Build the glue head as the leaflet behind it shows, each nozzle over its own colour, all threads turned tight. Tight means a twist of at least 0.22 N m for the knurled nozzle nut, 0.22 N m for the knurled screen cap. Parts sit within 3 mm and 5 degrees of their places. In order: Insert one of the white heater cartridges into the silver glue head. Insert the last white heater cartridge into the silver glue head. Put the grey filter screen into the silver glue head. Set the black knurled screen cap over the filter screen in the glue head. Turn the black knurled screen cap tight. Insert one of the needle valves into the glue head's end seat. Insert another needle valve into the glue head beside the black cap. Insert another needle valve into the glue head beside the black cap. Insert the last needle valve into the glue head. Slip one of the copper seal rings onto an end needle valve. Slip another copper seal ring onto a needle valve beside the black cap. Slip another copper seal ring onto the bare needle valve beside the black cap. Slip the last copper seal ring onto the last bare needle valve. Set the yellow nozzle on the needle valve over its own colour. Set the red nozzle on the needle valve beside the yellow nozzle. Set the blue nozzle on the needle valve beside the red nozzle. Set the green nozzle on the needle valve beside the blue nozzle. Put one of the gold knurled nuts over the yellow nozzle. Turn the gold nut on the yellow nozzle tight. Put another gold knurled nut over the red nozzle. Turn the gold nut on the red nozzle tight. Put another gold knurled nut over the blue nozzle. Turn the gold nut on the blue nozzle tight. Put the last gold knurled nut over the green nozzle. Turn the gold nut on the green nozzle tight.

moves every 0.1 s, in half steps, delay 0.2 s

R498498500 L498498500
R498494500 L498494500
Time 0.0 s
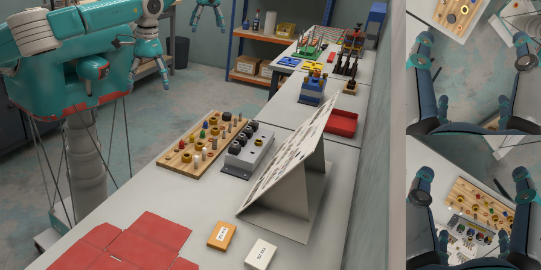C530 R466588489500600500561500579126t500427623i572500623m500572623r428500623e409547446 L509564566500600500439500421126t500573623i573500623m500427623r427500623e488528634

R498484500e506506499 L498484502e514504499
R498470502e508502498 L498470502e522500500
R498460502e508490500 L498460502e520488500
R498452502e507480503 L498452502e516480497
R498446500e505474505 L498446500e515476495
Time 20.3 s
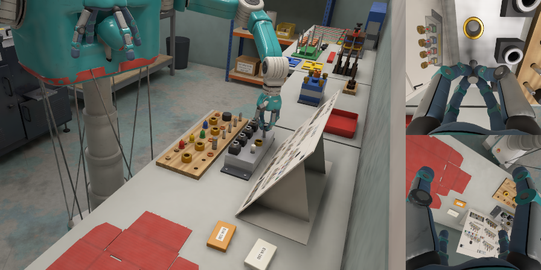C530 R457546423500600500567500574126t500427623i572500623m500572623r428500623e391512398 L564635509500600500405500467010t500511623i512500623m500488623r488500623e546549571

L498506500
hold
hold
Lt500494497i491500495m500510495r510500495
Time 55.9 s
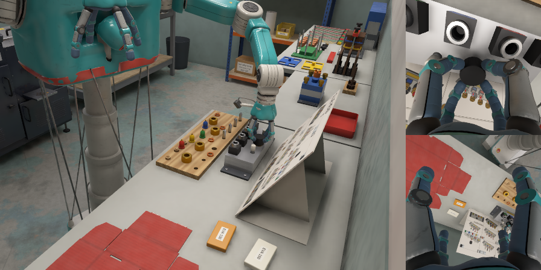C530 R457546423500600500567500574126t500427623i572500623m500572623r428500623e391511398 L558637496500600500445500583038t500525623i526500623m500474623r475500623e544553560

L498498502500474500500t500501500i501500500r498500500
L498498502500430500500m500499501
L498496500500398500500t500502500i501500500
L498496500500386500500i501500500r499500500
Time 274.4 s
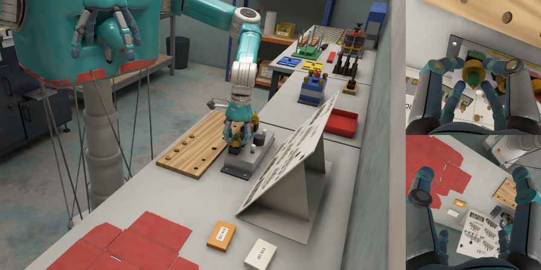C530 R457546423500600500567500574126t500427623i572500623m500572623r428500623e391512399 L536632481500600500423500563040t500527623i527500624m500474624r474500623e540558550

L498498500498378500500
L498498500498378500500
L498498502500378500500
L498496502500380500500
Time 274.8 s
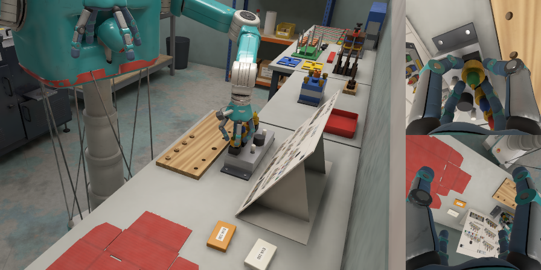C530 R457546423500600500567500574126t500427623i572500623m500572623r428500623e391512399 L536632481500600500401500490040t500527623i527500624m500474624r474500623e540560551

L500496500500380500500e494520504
L498496500498378500500
L498500502498378502500
L498498502500378502500
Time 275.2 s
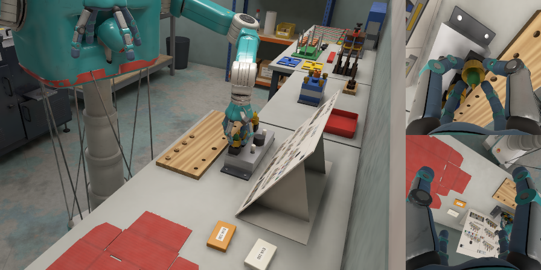C530 R457546423500600500567500574126t500427623i572500623m500572623r428500623e391512399 L536632481500600500455500411040t500527623i527500624m500474624r474500623e539564552

L498498502500378500500
L500496500500378500500
L498498502500378500500
L498498502500380500500
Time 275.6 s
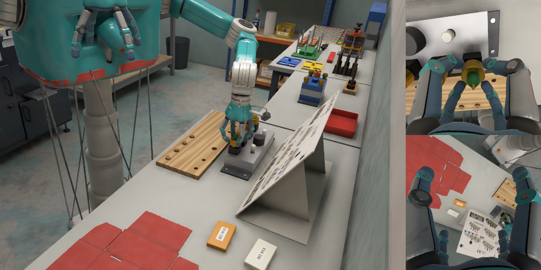C530 R457546423500600500567500574126t500427623i572500623m500572623r428500623e391512399 L536632481500600500542500409040t500527623i527500624m500474624r474500623e538568553

L498496500498380500500
L500496500498378500500e488528503
L500496500500378502500
L498498502500378502500
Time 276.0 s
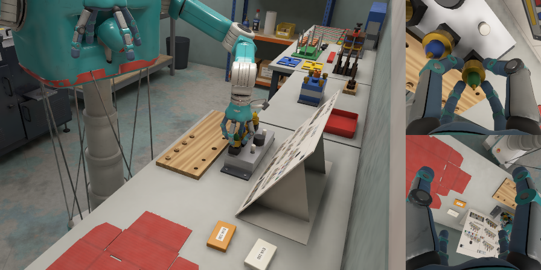C530 R457546423500600500567500574126t500427623i572500623m500572623r428500623e391512399 L536632481501600499597499476040t500527623i527500624m500474624r474500623e536572553

L498498500500378500500t500495500i494500499m500506499r505500500
L500498500500380500500
L498496502500406500500t500495500i494500500m500506500
L498496502498452500500t500495500i495500500m500505500r505500500
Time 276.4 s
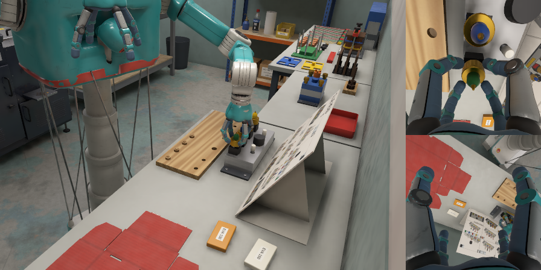C530 R457546423500600500567500574126t500427623i572500623m500572623r428500623e391512399 L536632481500600500579500561035t500524623i525500623m500476623r476500623e533578553

Lt500499500i499500500m500501500r501500500
Lt500494497i491500496m500509496r510500496
Lt500488494i483500491m500518491r518500491
Lt500484491i477500487m500523487r523500487
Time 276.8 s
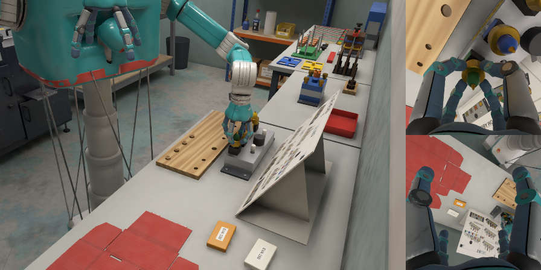C530 R457546423500600500567500574126t500427623i572500623m500572623r428500623e391512399 L536632481500600499556500583030t500522624i522500624m500478624r478500624e533579553

L500496500500508500500t500485492i478500488r522500488
L500496500500550500500i479500489
L498496500500594498500r521500489
L498496500500616498500m500521489
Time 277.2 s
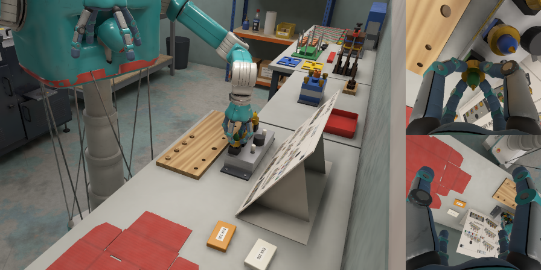C530 R457546423500600500567500574126t500427623i572500623m500572623r428500623e391512399 L536632481500600500561500579027t500520622i520500622m500480622r480500622e533578553

L498496500502622498500
L498496502502622500500
L498496502500622500500
L498496502500622500500
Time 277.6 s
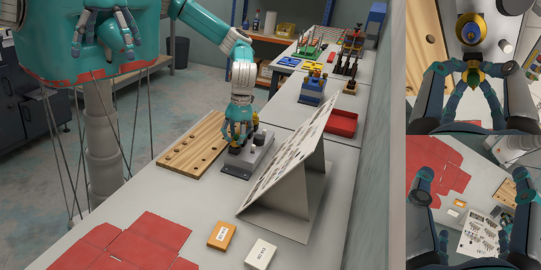C530 R457546423500600500567500574126t500427623i572500623m500572623r428500623e391512399 L536632481500600500598500518027t500520622i520500622m500480622r480500622e535574553

L498496502500622498500
L498496500500622498500
L498496500500622498500
L498496500500620500500
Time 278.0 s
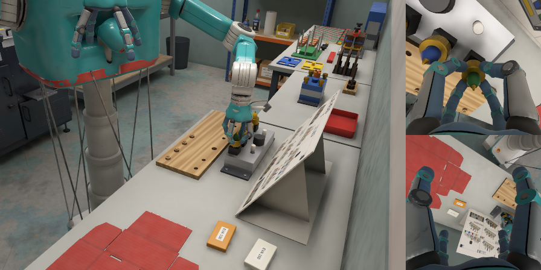C530 R457546423500600500567500574126t500427623i572500623m500572623r428500623e391512399 L536632481500600500567500426027t500520622i520500622m500480622r480500622e538568553

L498496500500620500500
L498496500500622498500
L498496500500622498500
L498496500500622500500
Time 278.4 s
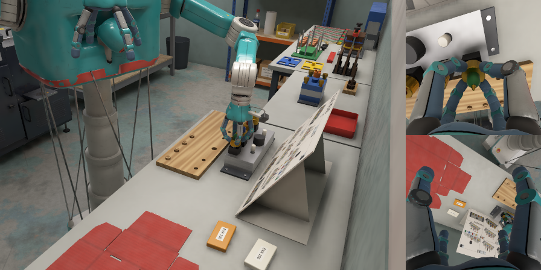C530 R457546423500600500567500574126t500427623i572500623m500572623r428500623e391512399 L536632481500600500496500400027t500520622i520500622m500480622r480500622e539565552

L498496500500622500500
L498496500500622498500
L498496500500622498500
L498496500500622500500
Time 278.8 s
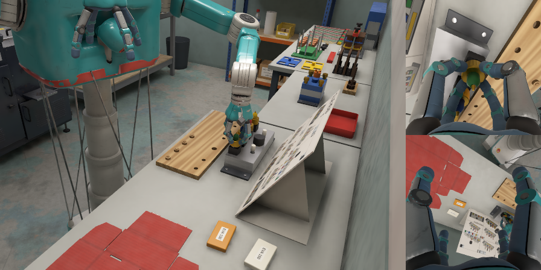C530 R457546423500600500567500574126t500427623i572500623m500572623r428500623e391512399 L536632481500600500419500441027t500520622i520500622m500480622r480500622e540561551

L500496500500620500500
L500496500500622498500
L498496502500622498500t500489495i484500492m500517492r517500492
L498496502500622500500t500496499i494500498m500506498r506500498
